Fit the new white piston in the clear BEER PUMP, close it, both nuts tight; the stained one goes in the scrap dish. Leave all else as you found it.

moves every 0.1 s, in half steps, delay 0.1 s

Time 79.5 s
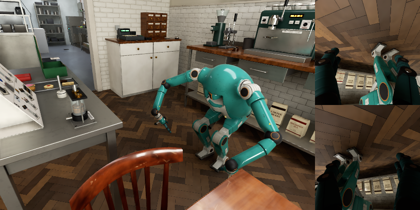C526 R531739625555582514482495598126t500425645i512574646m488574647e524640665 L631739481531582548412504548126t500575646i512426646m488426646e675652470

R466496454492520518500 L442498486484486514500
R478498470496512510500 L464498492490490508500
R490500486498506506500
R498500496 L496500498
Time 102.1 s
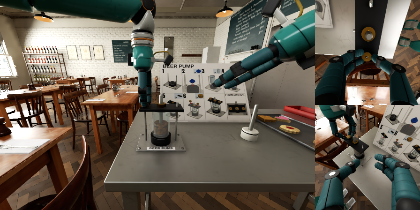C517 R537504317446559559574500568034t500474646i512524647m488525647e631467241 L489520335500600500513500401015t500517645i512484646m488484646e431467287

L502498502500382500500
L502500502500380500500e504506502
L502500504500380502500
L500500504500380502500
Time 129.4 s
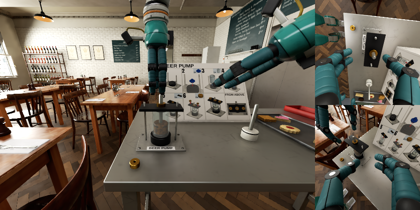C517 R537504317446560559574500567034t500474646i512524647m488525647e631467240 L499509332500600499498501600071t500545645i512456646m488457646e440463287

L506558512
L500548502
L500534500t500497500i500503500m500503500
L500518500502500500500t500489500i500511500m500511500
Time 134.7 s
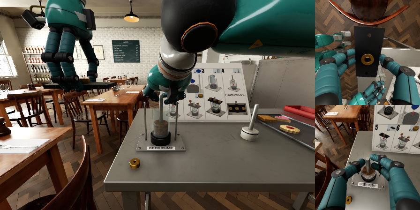C517 R501519333488557581599500514010t500487646i512513647m488515646e583486282 L457504316500600500501500600052t500535645i512466646m488466646e396462275

Ri500500499m500496500
Ri500500499m500496500
Rm500495500
Rt500506498i500496499m500499499
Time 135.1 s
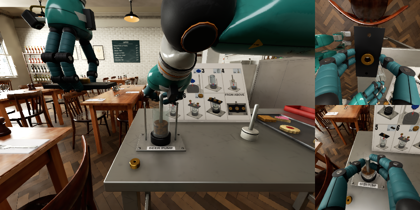C517 R501519333488557581599500514008t500487646i512513647m488512647e583486282 L457504316500600500501500600052t500535645i512466646m488466646e396462275

Rt500511496i500492498m500496498
Rt500512495i500491497m500495497
Rm500494497
Rm500493497
Ri500491497
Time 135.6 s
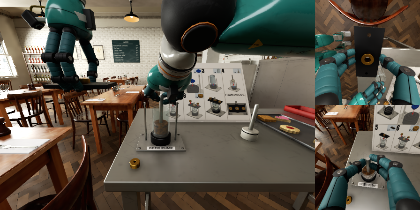C517 R501519333488557581599500514005t500489646i512511647m488511646e583486282 L457504316500600500501500600052t500535645i512466646m488466646e396462275

hold
R500496500t500510495
R500482500t500511495m500492497
R500464500i500491496
R500444500i500490496
R500432498t500512495m500491497
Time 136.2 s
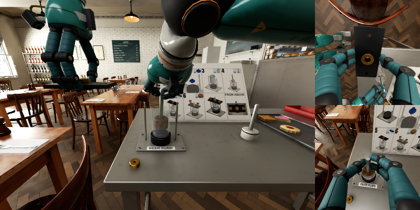C517 R501513333488558581599500514005t500489645i512511647m488511646e583484282 L457504316500600500501500600052t500535645i512466646m488466646e396462275

R498426498t500513494i500489495
R500428498
R506432496
R514440490500498500500i500489496m500491496
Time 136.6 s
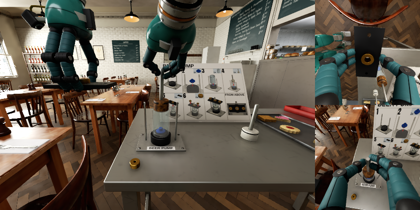C517 R501498333488557581599500514005t500489645i512511646m488511646e583475283 L457504316500600500501500600052t500535645i512466646m488466646e396462275

R538460470500492500500
R560478452500486500500
R570490444500484500500
R566494448500484500500
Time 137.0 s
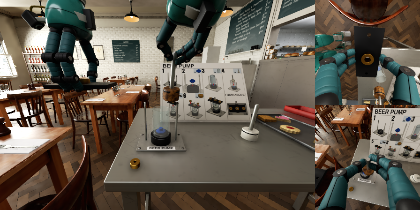C517 R511490325482557580598500522004t500490645i512511647m488509646e592470280 L457504316500600500501500600052t500535645i512466646m488466646e396462275

R548498462500488498500
R530498476500492498500
R514498490
R504500498
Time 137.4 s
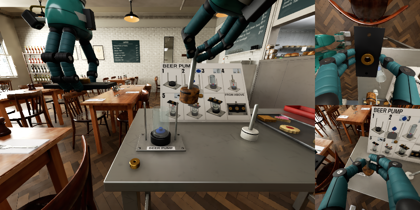C517 R520489318476557578596499529004t500490645i512511647m488509645e607469271 L457504316500600500501500600052t500535645i512466646m488466646e396462275

R500500500
hold
hold
B503497500
B509491500
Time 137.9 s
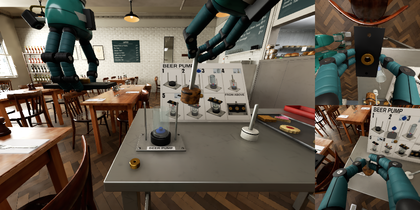C517 R520489318476558578596499529004t500490645i512511647m488509645e608469270 L457504316500600500501500600052t500535645i512466646m488466646e396462275

Ri500488495m500493498 B515484500
B521478499
B526473499
B530469500
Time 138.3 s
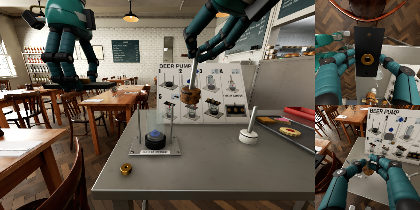C517 R520489318477558578596499529004t500490645i512511647m488509646e608469270 L457504316500600500501500600052t500535645i512466646m488466646e396462275

B532467500
B533466499
B533465499
B532467499
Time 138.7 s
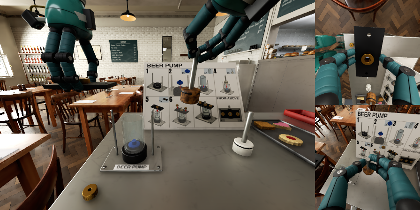C517 R520489318476558578596499529004t500490645i512511647m488509646e608469270 L457504316500600500501500600052t500535645i512466646m488466646e396462275

B530469500
B526473500
B521478500
B515484499
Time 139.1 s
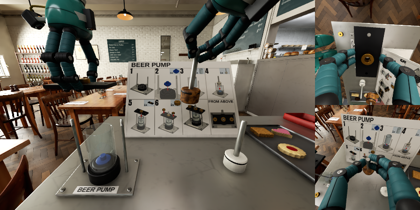C517 R520490318476558578596500529004t500490645i512511647m488509646e607469270 L457504316500600500501500600052t500535645i512466646m488466646e396462275

B509490499
hold
hold
Rt500512495i500488494m500493497 B500500500
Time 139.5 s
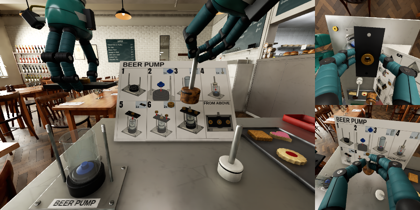C517 R520490318476558578596500529004t500490645i512511647m488509646e607469270 L457504316500600500501500600052t500535645i512466646m488466646e396462275

E490500
E465500
E431500
E402500
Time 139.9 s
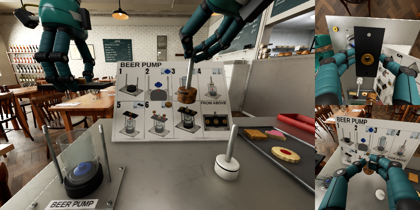C517 R516490319473558577594499534004t500489646i512510646m488509646e605469275 L453504314500600500496500600052t500535645i512466646m488466646e394462270

E388500
E394500
E418500
hold
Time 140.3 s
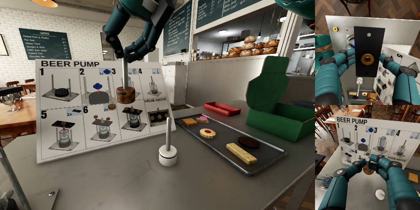C517 R475489318443558558571499570004t500489646i512510646m488509646e575469316 L421504286500600500454500589052t500535645i512466646m488466646e386462222

hold
hold
hold
hold
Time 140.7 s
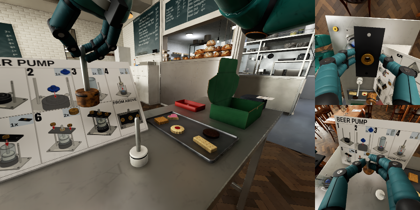C517 R461489313434558548559499581004t500489646i512510646m488509646e559469327 L412504273500600500440500580052t500535645i512466646m488466646e388462204

hold
hold
R510502512500504500500
R522506528500510500500
R538508548498516500500
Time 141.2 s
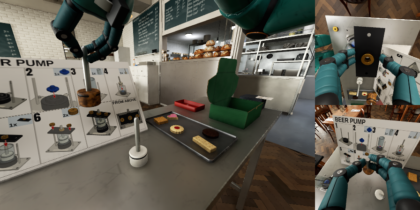C517 R462490314435558550560499580004t500489646i512510646m488509646e560469327 L412504273500600500440500580052t500535645i512466646m488466646e388462204

R552512566498522500500
R562516582498526498500
R569518590498528498500
R573518594498530500500
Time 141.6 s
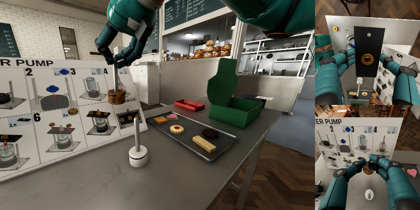C517 R474493330445559559573500568004t500489646i512510646m488509646e572469326 L412504273500600500440500580052t500535645i512466646m488466646e388462204

R573520594498532500500
R571518594498532498500e552488482
R569518592498532498500
R571516592498532500500
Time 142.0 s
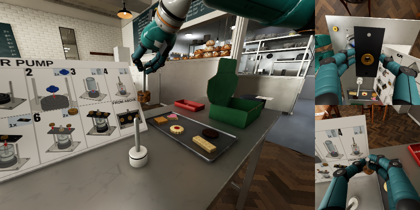C517 R490497351460560569587501550004t500489646i512510646m488509646e586468322 L412504273500600500440500580052t500535645i512466646m488466646e388462203

R571520592498530500500
R571518594498530498500
R571518594498530498500
R571518594498532500500
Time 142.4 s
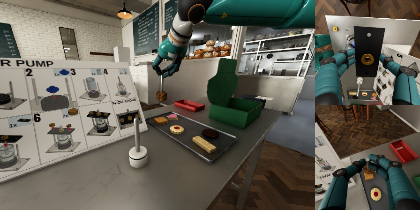C517 R506502372477562575596501528004t500489646i512510646m488509646e593467319 L412504273500600500440500580052t500535645i512466646m488466646e388462203

R573518596498532500500
R571518596498530498500
R571518594498530498500e490504506
R571518594498532498500
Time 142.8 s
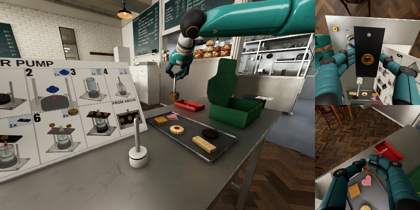C517 R522506393495564577600501506004t500489646i512510646m488509646e594469319 L412504273500600500440500580052t500535645i512466646m488466646e388462203

R569516594500532500500
R569516594500530500500
R567516592498528498500
R558514582498526498500
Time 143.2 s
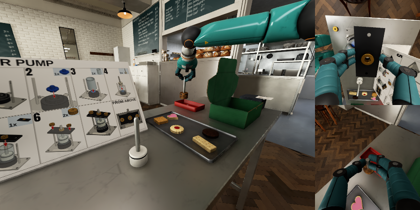C517 R538510413514565574598500482004t500489646i512510646m488509646e589471321 L412503273500600500440500580052t500535645i512466646m488466646e388462204

R546512566500522500500
R532508546502516500500
R518504528502508500500
R506500512500504500500
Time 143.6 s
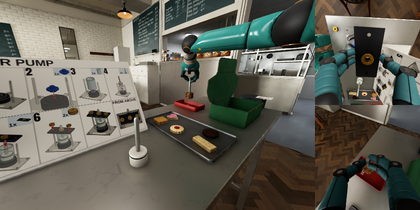C517 R548513426525566571595499468004t500489646i512510646m488509646e579474324 L412504273500600500440500580052t500535645i512466646m488466646e388462204

R502498504
hold
hold
hold
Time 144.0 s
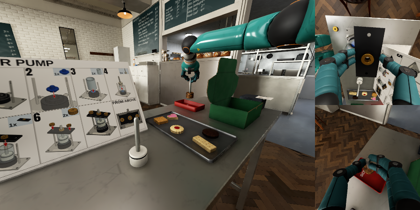C517 R548512427525566571594499467004t500489646i512510646m488509646e577475325 L412504273500600500440500580052t500535645i512466646m488466646e388462204

R500516496498500502500
R500532492496500504500
R500546490494498506500
R500550490494498506500
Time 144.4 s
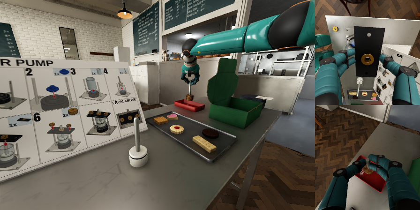C517 R548517426524568569594500467004t500489646i512510646m488509646e577476325 L412504273500600500440500580052t500535645i512466646m488466646e388462204

R504544494496500504500
R500530498
R500520500
R500514500
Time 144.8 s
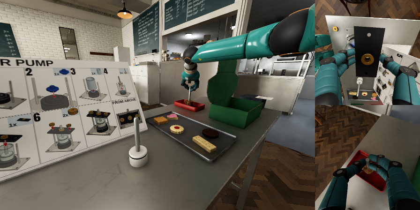C517 R548526425522570568595502467004t500489646i512510646m488509646e578479324 L412504273500600500440500580052t500535645i512466646m488466646e388462204

R500506500
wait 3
R500500500
R500498500t500509496i500491496m500495498
Rt500503499i500497499m500498499
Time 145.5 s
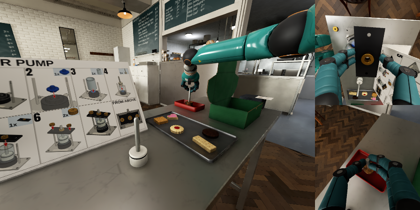C517 R548527425522570568595502467004t500489646i512510646m488509646e578480324 L412504273500600500440500580052t500535645i512466646m488466646e388462204

R500498500t500499500i500501500m500501500
Rt500498500i500502500m500502500
Rt500497500i500503500m500504500
Rt500496500i500504500m500505500
Rt500489500i500512500m500512501
hold
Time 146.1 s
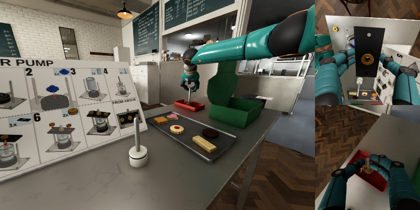C517 R548527425522570568595502467013t500485646i512514646m488514646e578480324 L412504273500600500440500580052t500535645i512466646m488466646e388462204

Ri500507500
Rm500503500
R500498498
R496488490
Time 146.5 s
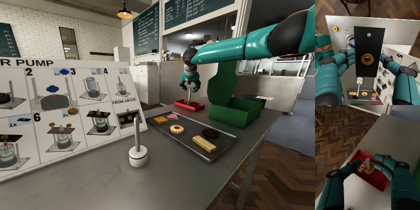C517 R548527425522570568595502467030t500476646i512523646m488523647e578480324 L412504273500600500440500580052t500535645i512466646m488466646e388462204

R492476478
R486462460
R478452444500498500500
R462454430500488500500
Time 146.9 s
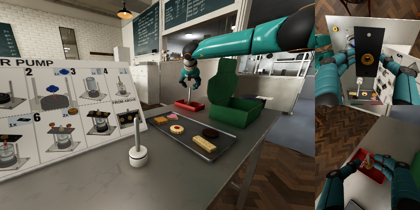C517 R546520419522570568595502468030t500476646i512523646m488523647e582477323 L412504273500600500440500580052t500535645i512466646m488466646e388462204

R446464418502478500500
R436472412504472500500
R431476412504470500500
R429478412502468500500
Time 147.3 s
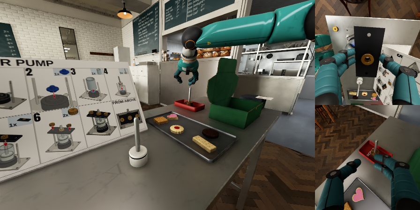C517 R533512401510568573599503484030t500476646i512523646m488523647e591472320 L412504273500600500440500580052t500535645i512466646m488466646e388462204

R429480410502468502500
R427480410504468502500
R427480412504468500500
R430478414502468500500
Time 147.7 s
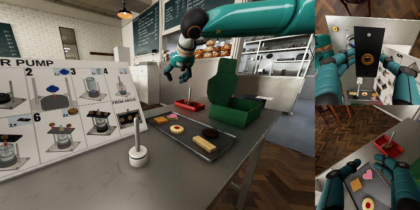C517 R518508382492566575600503508030t500476646i512523646m488523647e595469318 L412504273500600500440500580052t500535645i512466646m488466646e388462204

R429478412502468502500e490490504
R429478412504468502500e486492506
R429478412504468500500
R427478412504468500500
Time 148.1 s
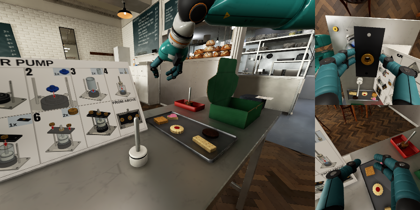C517 R502503363474563573595503531030t500476646i512523646m488523647e593468319 L412503273500600500440500580052t500535645i512466646m488466646e388462204

R430480414502470502500
R430478414504468502500
R430478414504468500500
R430478414504468500500
